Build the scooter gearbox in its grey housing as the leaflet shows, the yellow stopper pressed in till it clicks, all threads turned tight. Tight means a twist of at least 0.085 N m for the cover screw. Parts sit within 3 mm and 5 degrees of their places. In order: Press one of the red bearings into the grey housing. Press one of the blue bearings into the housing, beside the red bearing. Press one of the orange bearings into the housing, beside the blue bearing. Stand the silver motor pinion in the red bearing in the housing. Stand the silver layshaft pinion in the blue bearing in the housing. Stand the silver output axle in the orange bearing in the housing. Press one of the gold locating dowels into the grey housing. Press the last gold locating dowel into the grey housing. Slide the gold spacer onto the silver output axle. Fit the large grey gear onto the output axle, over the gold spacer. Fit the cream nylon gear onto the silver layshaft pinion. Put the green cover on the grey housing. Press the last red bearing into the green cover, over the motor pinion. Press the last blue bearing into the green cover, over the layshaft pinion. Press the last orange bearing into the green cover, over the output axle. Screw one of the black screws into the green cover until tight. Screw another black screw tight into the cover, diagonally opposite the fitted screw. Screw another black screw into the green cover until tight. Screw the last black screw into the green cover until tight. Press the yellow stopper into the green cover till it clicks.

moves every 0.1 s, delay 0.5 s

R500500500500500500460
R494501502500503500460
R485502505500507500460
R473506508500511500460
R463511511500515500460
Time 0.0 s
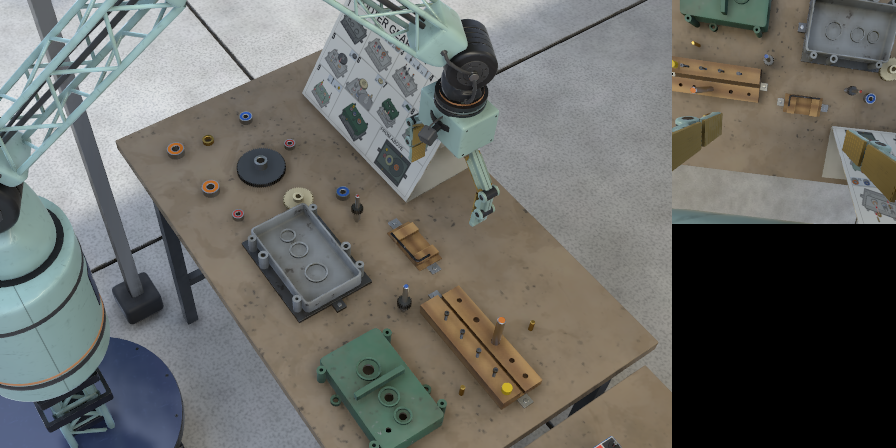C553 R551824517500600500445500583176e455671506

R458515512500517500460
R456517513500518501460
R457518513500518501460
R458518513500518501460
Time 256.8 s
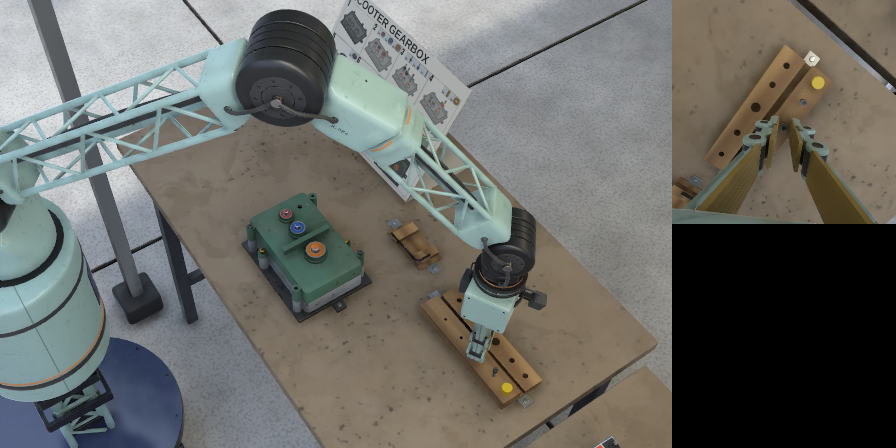C553 R567868457500600500455500411012e482704471

R500476500
R499459500
R498452502
R493449508500498501500
R486454516500497501500
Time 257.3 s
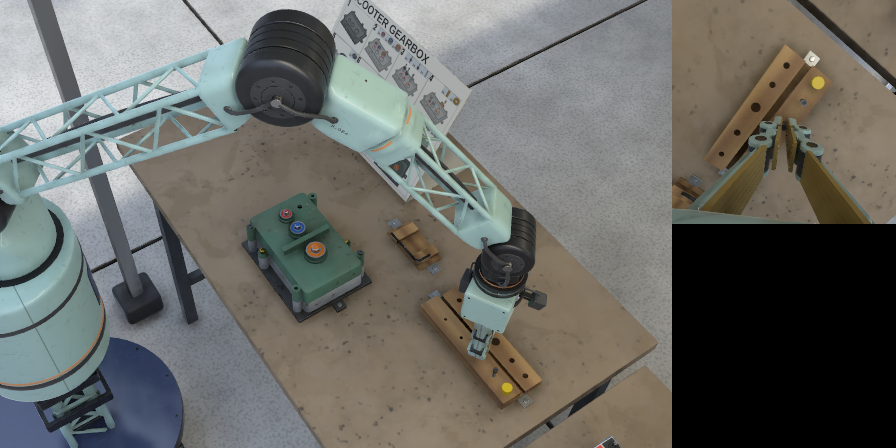C553 R567868457500600500455500411007e482704471

R476467527500495501500
R468480535500493501500
R464492539500492501500
R464498540500492502500
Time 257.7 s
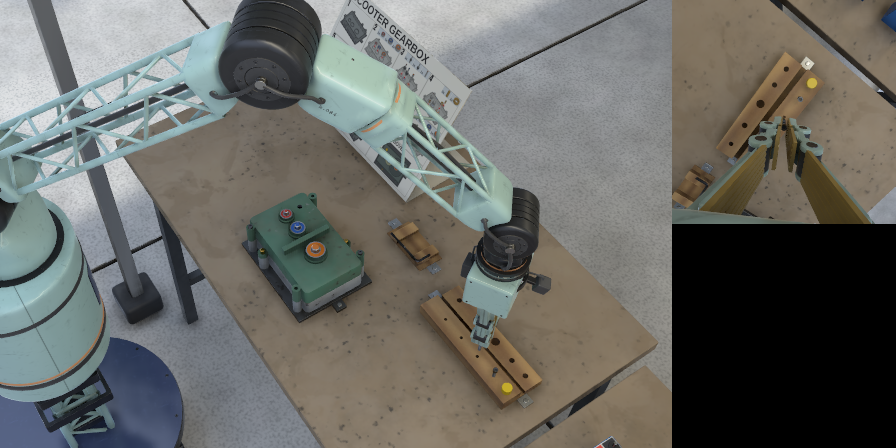C553 R567853458501600500455501411007e476695472

R464501541501492502500
R463501541501492502500
R462501540501492502500
R463501540501492502500
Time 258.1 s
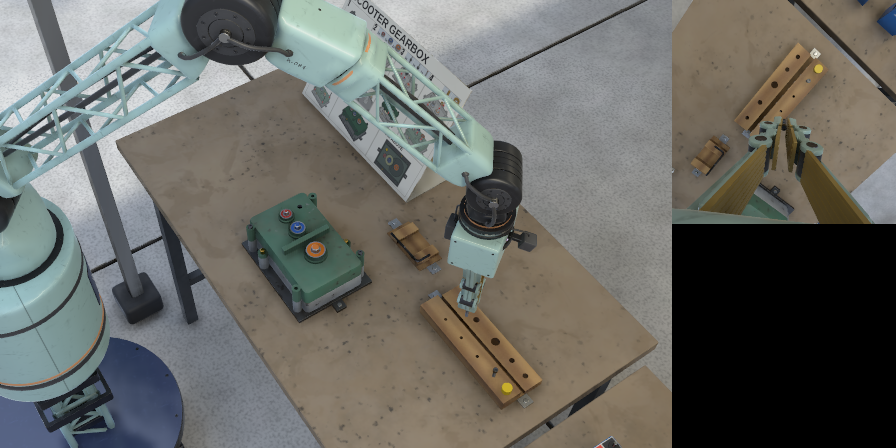C553 R559839466501600500460501408007e465680479

R464502540501492502500
R463501540501491502500
R463501541501491502500
R464501541501492502500
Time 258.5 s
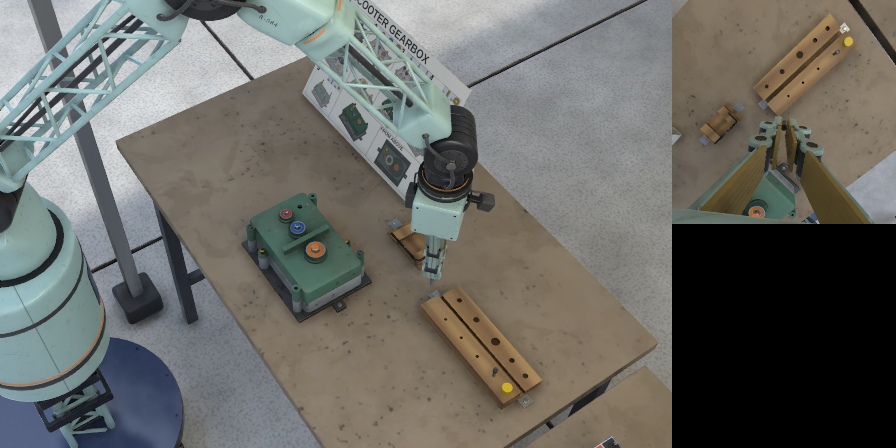C553 R544838483502600499471500404007e456671489

R464501541501492501500
R463501540501492501500
R463501540501492501500
R464501540501492502500
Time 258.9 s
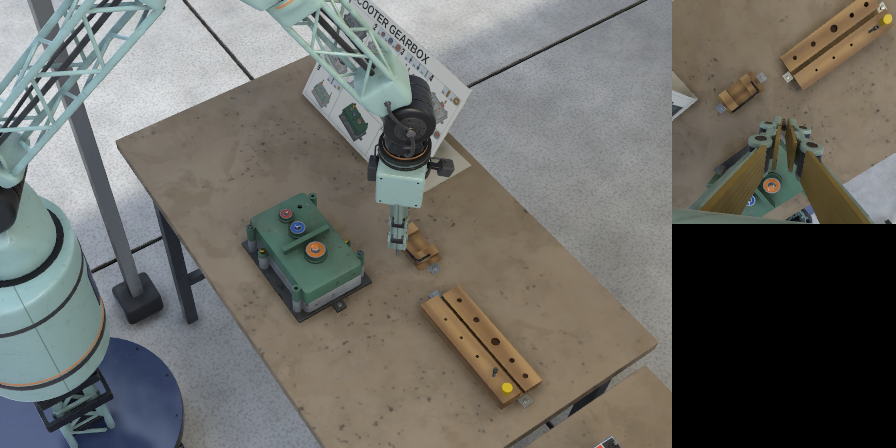C553 R528838500502600499482499402007e448664498

R463501540502492502500
R464502540502492502500
R467502536501493502500
R472504531501494502500
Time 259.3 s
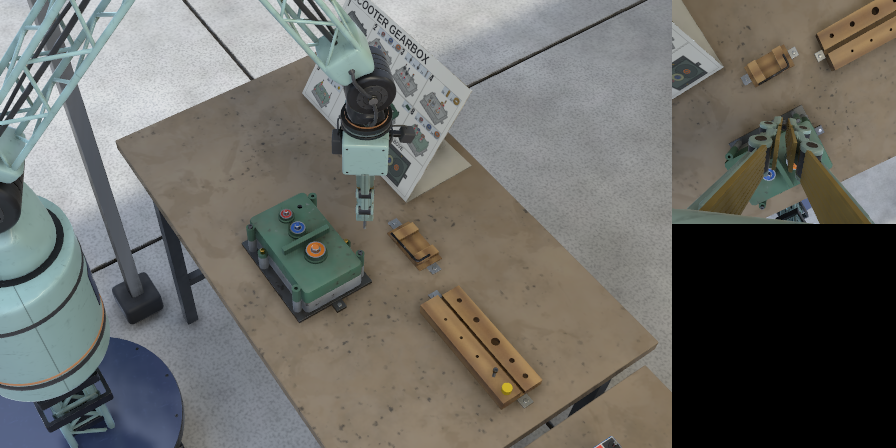C553 R510838519502600499496499400007e440659509

R481506522502495501500
R489506513
R496504505
hold
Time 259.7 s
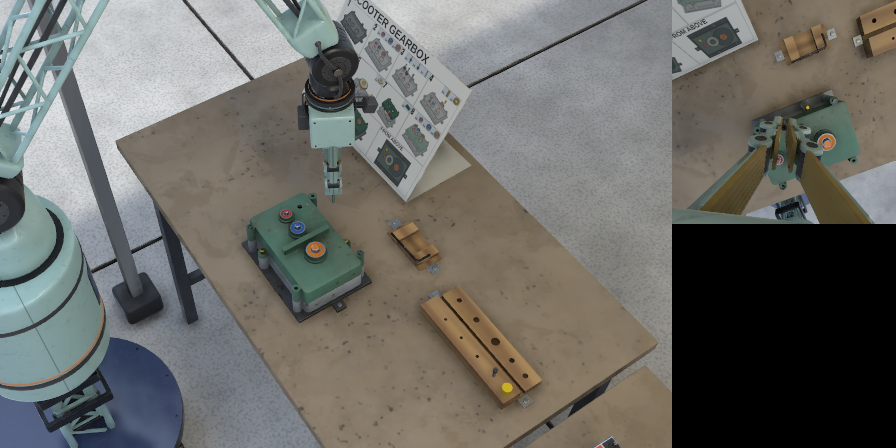C553 R495839536502600499508499400007e432655519

R500500500500500501500
R500500500
hold
R500502500
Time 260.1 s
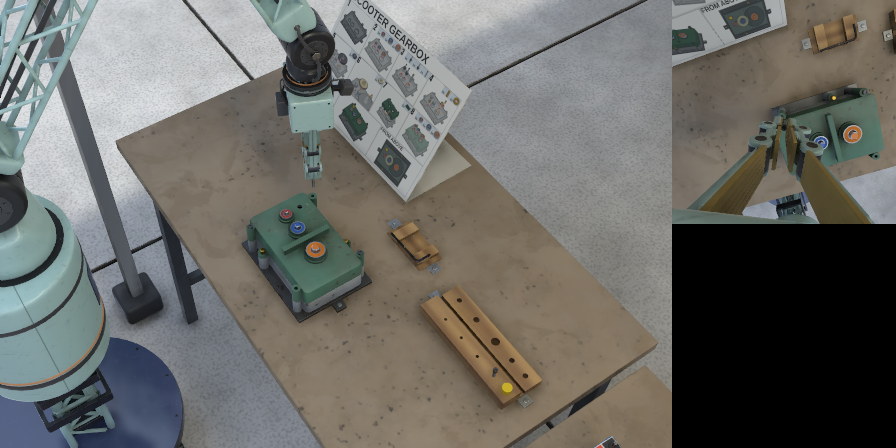C553 R486840546502600499515499401007e429654525

R500508500
R500515500
R500518501
R500515501
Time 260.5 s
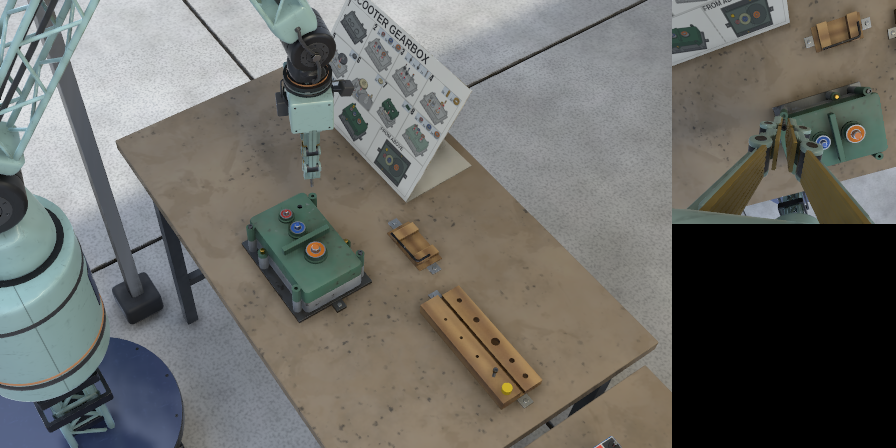C553 R485841546500600500515500401007e429655525

R500512500
R500509499
R500505499
hold
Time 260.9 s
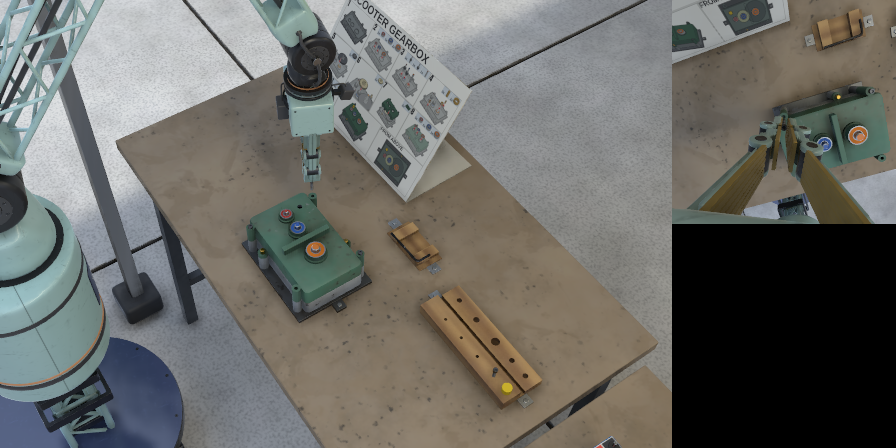C553 R486844546500600500515500401007e432657526

hold
hold
R500507501
R500514501
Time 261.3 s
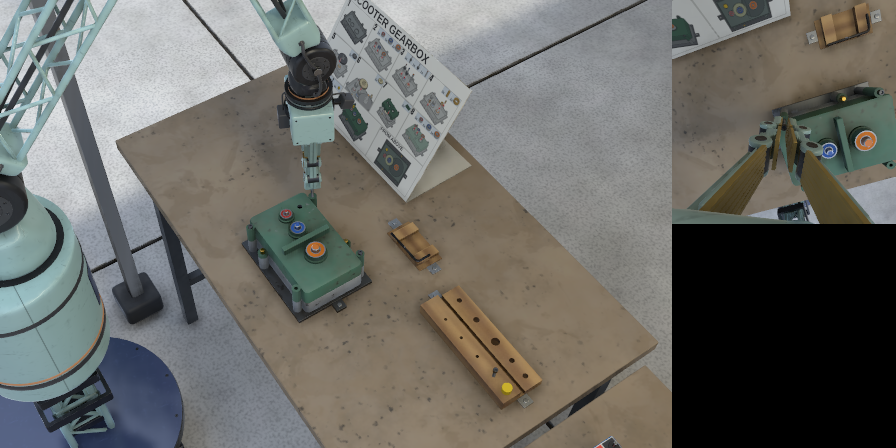C553 R486850546500600500515500401007e436660527

R500518500
R499515499
R500511500
R500508500500502500500
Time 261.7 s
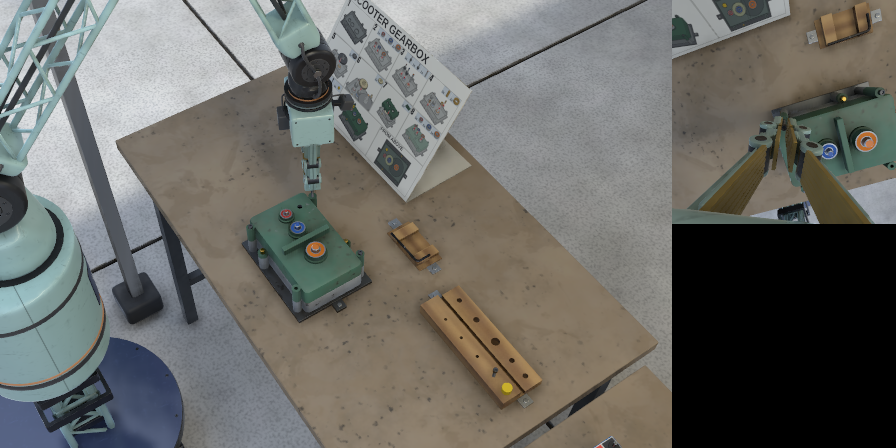C553 R486850546501600500515500401007e436660527

R500504500500516500500
R500503500500532500500
R500503500500540500500
R500503500500541500500
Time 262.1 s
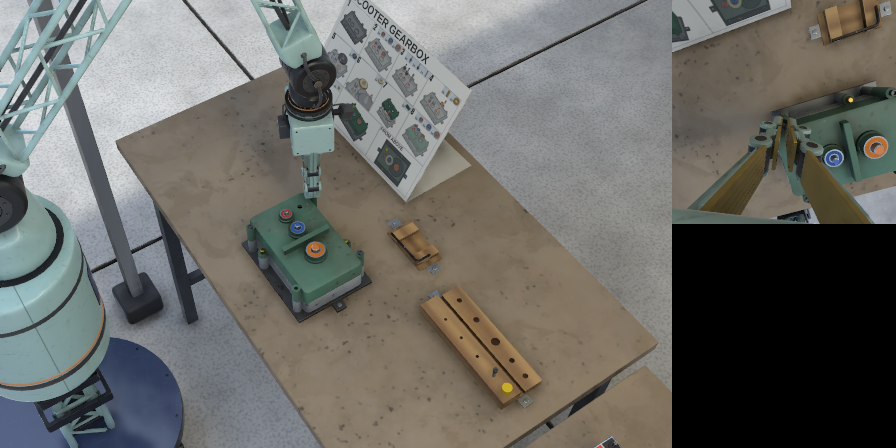C553 R485857546500600500515500401007e441664529

R500503500500540500500
R500503500500540500500
R500503500500541500500
R500503500500541500500
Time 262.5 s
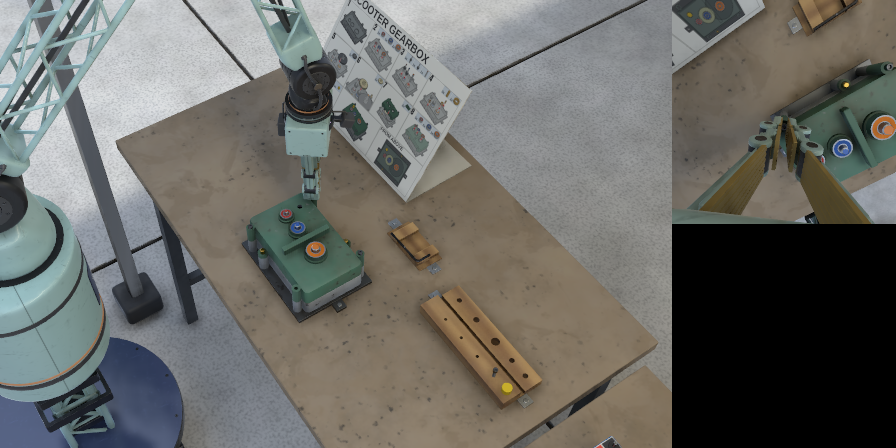C553 R486858546500600500492500400007e442665530

R500503500500542500500
R500503499500543500500
R499503499500542500500
R499503499499542500500
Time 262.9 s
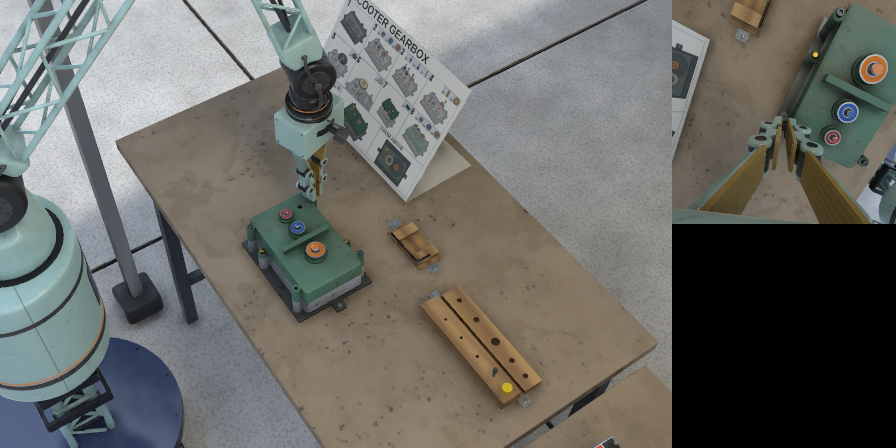C553 R486858546500600500431500427007e442665530

R499503499499542501500
R499503499500542501500
R499503499501543500500
R498503499500543500500
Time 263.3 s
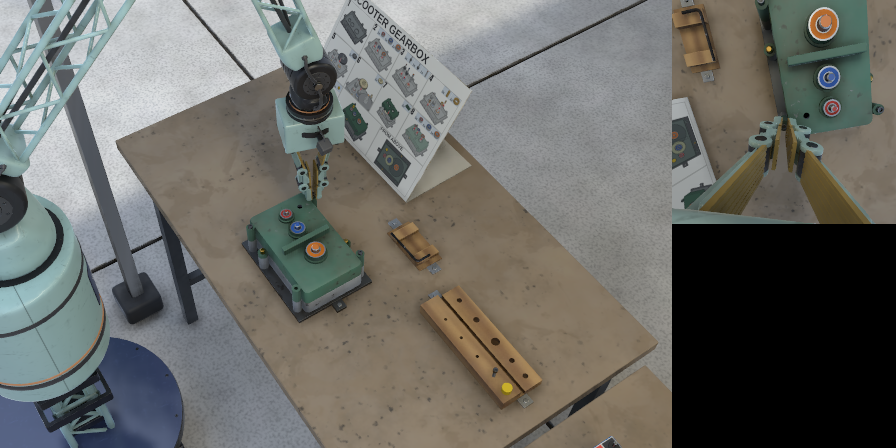C553 R486858546500600500402500481007e442665530

R498503499499542501500
R498503500499542501500
R498503500500543501500
R498503500500543501500
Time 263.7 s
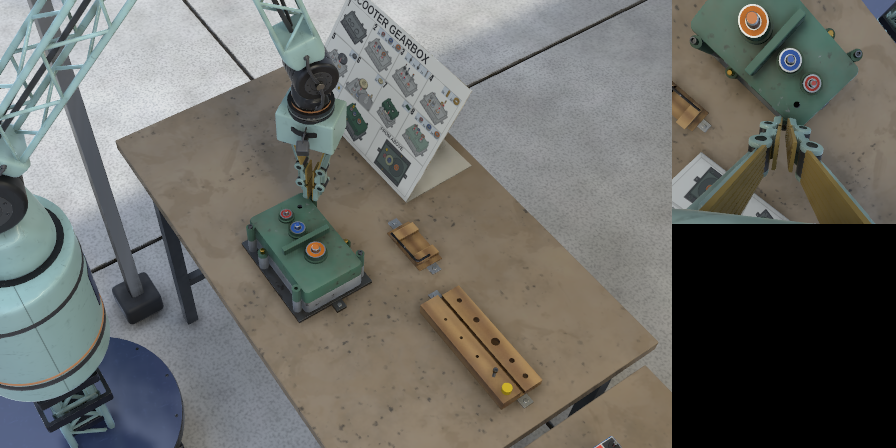C553 R486858546500600500409499541007e443665530

R498503500500542501500
R498503500500542500500
R498503500500542500500
R498503500501543501500
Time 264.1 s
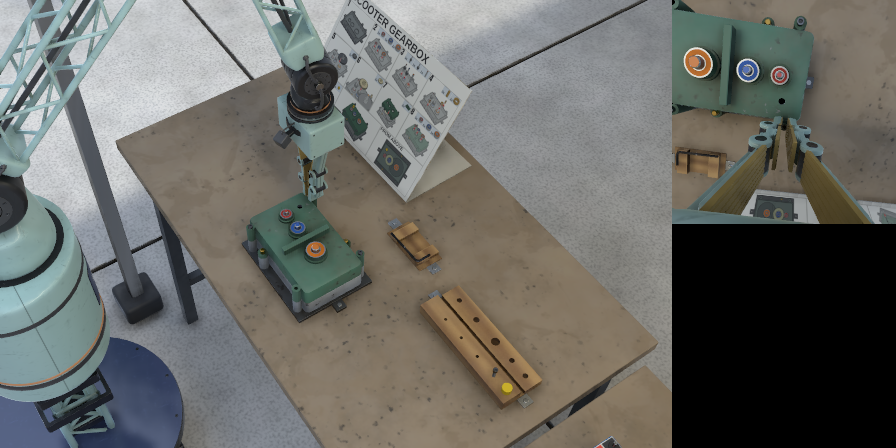C553 R486858546500600500451501587007e443665530

R498503501500543501500
R498503501500542501500
R498503501500542501500
R498503501501542501500
